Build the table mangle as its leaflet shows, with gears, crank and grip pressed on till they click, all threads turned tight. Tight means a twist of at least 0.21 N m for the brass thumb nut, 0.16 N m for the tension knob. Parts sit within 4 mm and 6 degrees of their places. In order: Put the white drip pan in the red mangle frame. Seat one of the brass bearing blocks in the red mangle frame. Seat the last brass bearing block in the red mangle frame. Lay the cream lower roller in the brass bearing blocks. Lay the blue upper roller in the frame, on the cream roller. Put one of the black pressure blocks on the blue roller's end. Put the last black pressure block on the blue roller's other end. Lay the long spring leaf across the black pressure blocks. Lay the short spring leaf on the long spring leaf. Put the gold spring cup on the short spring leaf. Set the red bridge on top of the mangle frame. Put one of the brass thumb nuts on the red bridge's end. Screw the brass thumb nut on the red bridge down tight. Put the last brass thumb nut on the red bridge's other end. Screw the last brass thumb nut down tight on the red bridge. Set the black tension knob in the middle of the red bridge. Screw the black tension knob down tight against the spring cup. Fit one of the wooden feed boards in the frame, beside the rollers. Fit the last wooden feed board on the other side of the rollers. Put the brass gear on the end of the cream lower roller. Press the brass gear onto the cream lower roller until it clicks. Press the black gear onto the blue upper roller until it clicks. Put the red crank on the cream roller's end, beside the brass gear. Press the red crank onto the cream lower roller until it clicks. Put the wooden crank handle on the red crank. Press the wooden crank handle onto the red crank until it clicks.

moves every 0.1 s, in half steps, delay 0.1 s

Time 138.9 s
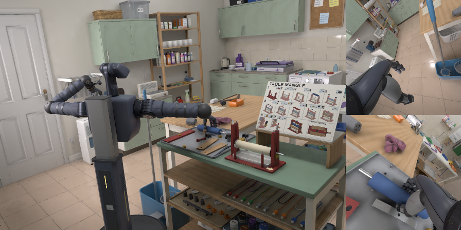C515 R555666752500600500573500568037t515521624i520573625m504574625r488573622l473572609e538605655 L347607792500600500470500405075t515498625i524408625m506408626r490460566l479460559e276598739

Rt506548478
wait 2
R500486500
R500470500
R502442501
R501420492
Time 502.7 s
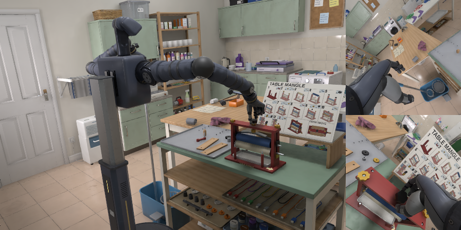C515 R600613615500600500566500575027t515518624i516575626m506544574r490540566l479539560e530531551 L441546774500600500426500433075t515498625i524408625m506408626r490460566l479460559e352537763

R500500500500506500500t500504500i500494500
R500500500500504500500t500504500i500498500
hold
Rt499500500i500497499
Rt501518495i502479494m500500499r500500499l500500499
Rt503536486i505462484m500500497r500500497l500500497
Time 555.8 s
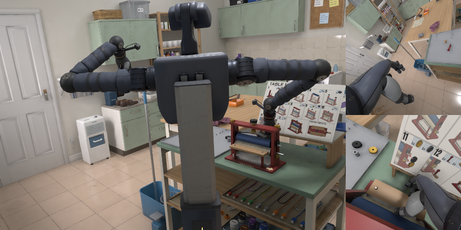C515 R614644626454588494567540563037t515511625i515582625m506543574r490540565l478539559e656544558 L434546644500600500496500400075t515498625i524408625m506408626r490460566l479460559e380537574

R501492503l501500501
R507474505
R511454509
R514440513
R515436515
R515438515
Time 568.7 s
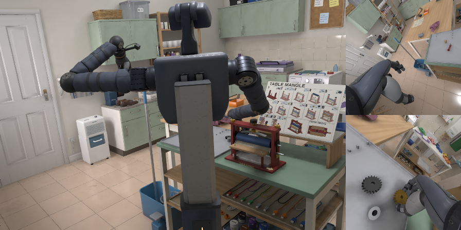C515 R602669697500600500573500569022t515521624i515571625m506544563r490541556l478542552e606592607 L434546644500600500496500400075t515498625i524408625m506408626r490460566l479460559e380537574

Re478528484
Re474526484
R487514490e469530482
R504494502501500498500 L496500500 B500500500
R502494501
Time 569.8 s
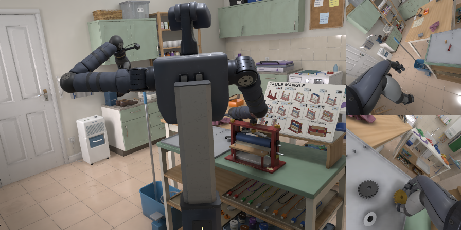C515 R604666699501600502573499568022t515521624i515571625m506545563r490543556l478542551e604596605 L434546644500600500496500400075t515498625i524408625m506408626r490460566l479460559e380537574

Re521470518
Re519472517
Re516470518
Re514470517
Re512468518
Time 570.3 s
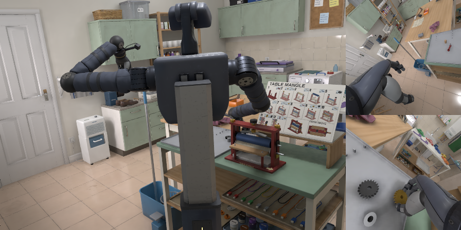C515 R604667699501600501573499568022t515521624i515571625m506545563r490543556l478542551e609588609 L434546645500600500496500400075t515498625i524408625m506408626r490460566l479460559e380537574

Re509468519
Re507470518
Re505470519
hold
hold
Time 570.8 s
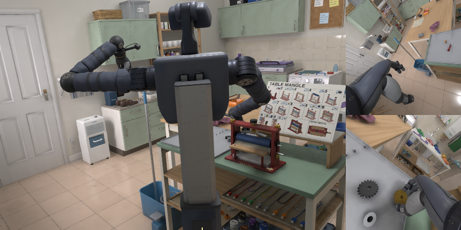C515 R604667699501600501573499568022t515521624i515571625m506545563r490543556l478542551e611580614 L434546645500600500496500400075t515498625i524408625m506408626r490460566l479460559e380537574

hold
hold
R500474500
R500446500499502502500e531470498
R503430499498504506500e538462499
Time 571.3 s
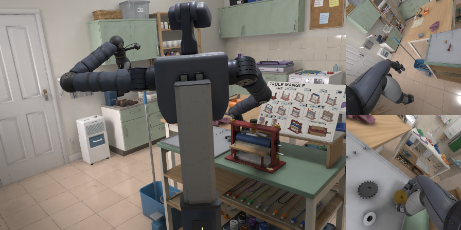C515 R604663699500600501573499568022t515521624i515571625m506545563r490543556l478542551e612579614 L434546645500600500496500400075t515498625i524408625m506408626r490460566l479460559e380537574

R503428493493508510500e537464494
R505422483490514518500e543460490
R505418474488518523500
R506416466487520525500
R505414459486520527500
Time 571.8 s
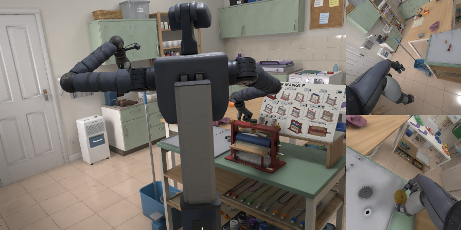C515 R604643694486599495580514559022t515521624i515571625m506545563r490543556l478542551e623568612 L434546645500600500496500400075t515498625i524408625m506408626r490460566l479460559e380537574

R503412453484520526500
R501412452484520526500
R501412452484520526500e539460471
R501410452484520528500
R499412452484520528500
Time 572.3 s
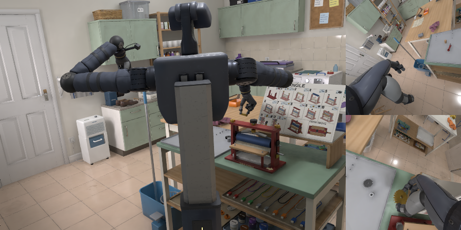C515 R604619682462592488583540540022t515521624i515571625m506545563r490543556l478542551e635559605 L434546645500600500496500400075t515498625i524408625m506408626r490460566l479460559e380537574

R499416452486520527500
R501420457486520527500
R502424460486520529500
R502430464486520527500
R503434468485520524500
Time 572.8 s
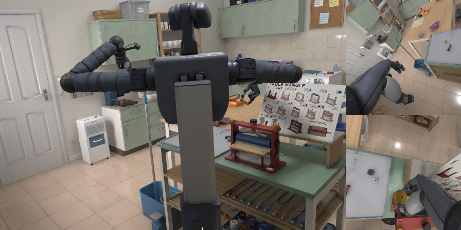C515 R604597670438578487575563518022t515521624i514571625m506545563r490543556l478542551e642552597 L434546644500600500496500400075t515498625i524408625m506408626r490460566l479460559e380537574

R505440474487518520500
R504448480490512518500t500521495l500500499
R503468488495506511500
hold
hold
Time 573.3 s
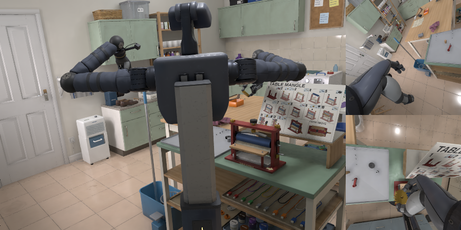C515 R604584664426567489567574505022t514521624i515571625m506545563r490543556l478542551e645549593 L434546644500600500496500400075t515498625i524408625m506408626r490460566l479460559e380537574

hold
hold
Rt503521495 B500500499
B500500493
B500500480
R503500499 B500500464
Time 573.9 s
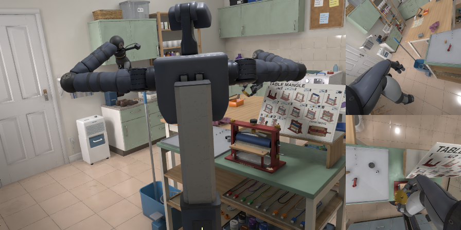C515 R605584664426567489567574504022t514521624i515571625m506545563r490543556l478542551e646549592 L435546645500600500495500400075t515498625i524408625m506408626r490460566l479460559e380537575

R505500498 L506498501 B500500451
R508500497500502500500 B500500441
B500500433
B500500428
R499498497 B500500427
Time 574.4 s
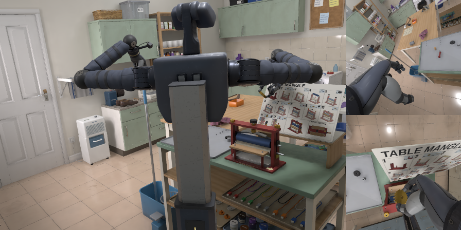C515 R627585645426567503566574491022t514521624i515571625m506545563r490543556l478542551e654549566 L457546659500600500477500403075t515498625i524408625m506408626r490460566l479460559e390537600

L498500499 B501500429
B501500434
B500500441
B500500451
B501500464
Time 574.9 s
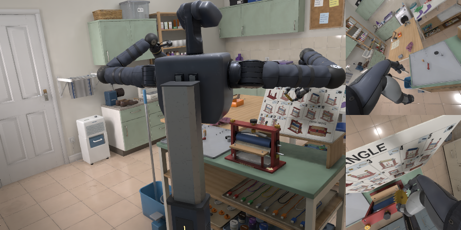C515 R651585613429567522562574474022t514521624i514571625m506545563r490543556l478542551e656549530 L490546670499600500453500412075t515498625i524408625m506408626r490460566l479460559e410537631

R496498500 B501500479
R496498505 L495500502
R495498507 L493502501
hold
L498500499
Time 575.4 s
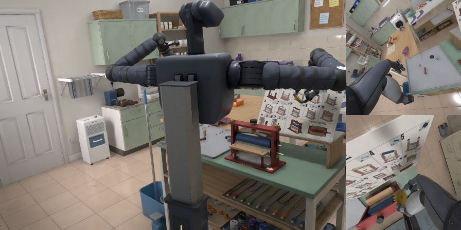C515 R655584604431567527560574470022t514521624i514571625m506545563r490543556l478542551e655549521 L499546671499600500446500416075t515498625i524408625m506408626r490460566l479460559e416537638

hold
hold
hold
hold
R487528499501506509500
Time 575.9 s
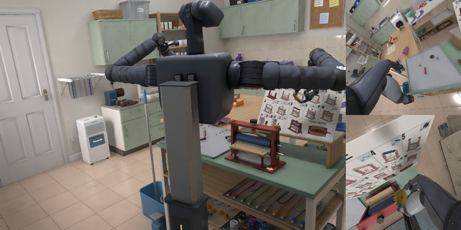C515 R655584604431567527560574470022t514521624i515571625m506545563r490543556l478542551e655549521 L499546671500600500447500415075t515498625i524408625m506408626r490460566l479460559e416537638

R477558497501512518500
R475574487502516525500
R477576477503520528500
R474578465503520528500
R472580458503522528500
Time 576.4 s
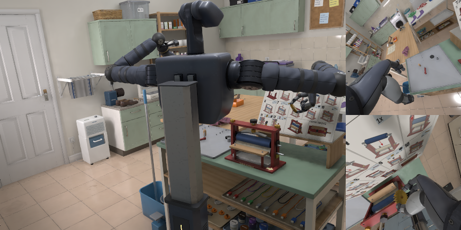C515 R650599602424554536543583465022t514521624i515571625m506545563r490543556l478542551e654554515 L499546671500600500447500415075t515498625i524408625m506408626r490460566l479460559e416537638

R472582449502522527500
R472584442502522527500
R477584438502522527500
R480586435502520527500
R483586434502520527500
